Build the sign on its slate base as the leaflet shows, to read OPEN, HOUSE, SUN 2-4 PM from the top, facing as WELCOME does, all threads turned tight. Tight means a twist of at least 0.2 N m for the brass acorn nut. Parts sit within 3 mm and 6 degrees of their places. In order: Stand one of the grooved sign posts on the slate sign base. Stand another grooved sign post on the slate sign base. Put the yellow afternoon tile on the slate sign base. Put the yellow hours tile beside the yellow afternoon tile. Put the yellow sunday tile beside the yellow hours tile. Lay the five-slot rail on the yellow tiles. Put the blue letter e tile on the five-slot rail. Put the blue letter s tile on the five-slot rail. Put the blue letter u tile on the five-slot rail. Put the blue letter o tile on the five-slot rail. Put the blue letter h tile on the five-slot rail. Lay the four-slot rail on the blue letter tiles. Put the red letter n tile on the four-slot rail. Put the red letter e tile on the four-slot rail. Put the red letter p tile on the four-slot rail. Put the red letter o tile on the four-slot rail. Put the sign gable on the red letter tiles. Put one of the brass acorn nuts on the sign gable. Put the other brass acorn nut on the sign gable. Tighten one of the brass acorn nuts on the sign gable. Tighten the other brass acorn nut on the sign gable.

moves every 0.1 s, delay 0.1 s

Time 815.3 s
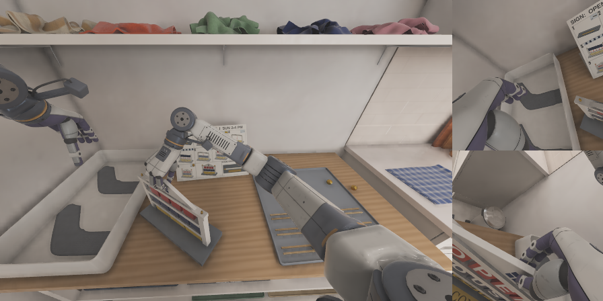C535 R450596339480598510450499414008t515535625i524558625m506557626r490543556l478542551e538583335 L404559338500600500536500407096t515512623i521394624m504394625r487393622l472396602e371551255 E478535

Rt500506498i499497499m500496498
Rt500499500i500499500m500499500
Rt500498500i500502500m500502500
Rt500497500i500505500m500505500
R500500500t500492500i500510500m500511500r500499502l500499501
Ri500507500m500509500r500497503l501497503
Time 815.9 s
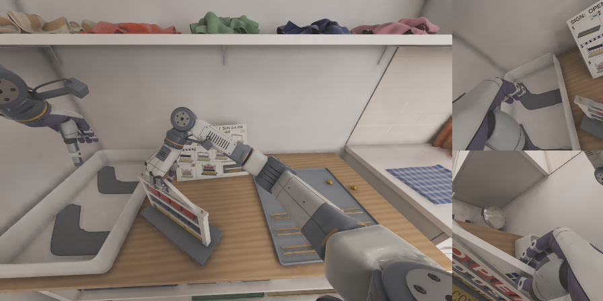C535 R450596339480598510450499414012t515532625i524560625m506559626r490543556l478542551e538583335 L404559338500600500536500407096t515512623i521394624m504394625r487393622l472396602e371551255 E478535

Rt500495500r500498506l500499504
Rm500501499r500499504l500499503
R500497500l500501504 L499499497
R500488500t500501500r500501504l501499504 L497498489500501500500
R503479500500502500500t500497500i500504500m500503500l501499504 L493497477500503500500
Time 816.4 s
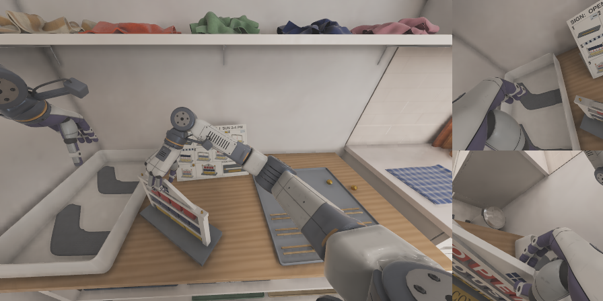C535 R451595339480598510450499414027t515526625i524567625m506568625r490540561l478540555e538583335 L404559337500600500536500407096t515512623i521394624m504394625r487393622l472396602e371551255 E478535

R510473502500505500500r500500502e510486505 L488496461500506500500
R522474505499509500500r500500502 L484495448500509500500
R540481510499510500500r500499501 L481495440500512500500
R555491514498510501500 L481496438500513500500
R563501518498510501500 L480495438499512500500
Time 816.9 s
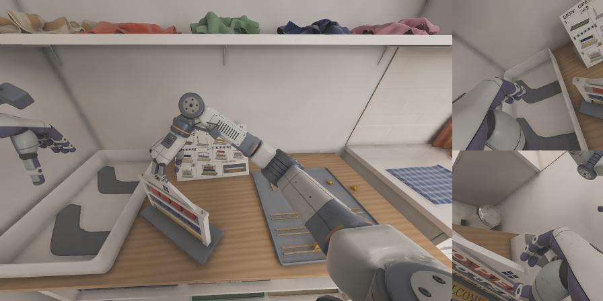C535 R462584342481598512440498420033t515523625i524571625m506571625r490540566l479539559e551579337 L397557316500600500523500403096t515512623i521394624m504394625r487393622l472396602e363554231 E478535

R565507520498511500500 L480495439499510500500
R564511521499513500500 L480495441499506500500
R562513522498515500500e560507484 L482495447500504500500
R561516522498517500500e559505480 L487496459
R560519523497519500500e558502476 L492498474
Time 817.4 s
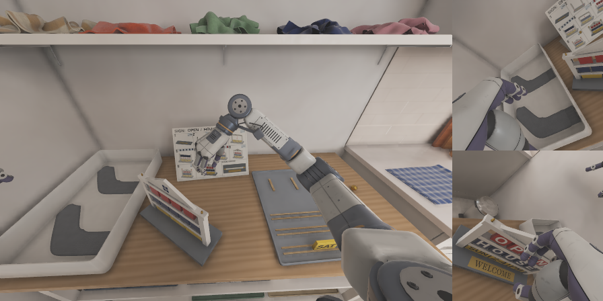C535 R489588350482598513426495433033t515523625i524571625m506571625r490540566l479539559e574583332 L388555290499600500511500401096t515512623i521394624m504394625r487393622l472396602e361555206 E478535

R559522525497522500500e556503471 L496499489
R558523527497524500500e554500468
R557524526497526500500
R557524526497527500500
R556525525497528500500
